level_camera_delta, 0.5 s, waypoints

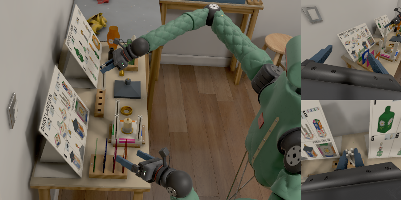R -124 1171 1660, -80 59 -12, -15 0 99, 19. L 24 1077 1011, -78 11 62, 60 43 67, 110. Camera 2115, 6 63 78, 100 -9 0

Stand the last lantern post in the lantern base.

R569496419500434500481 L500500500500500500500
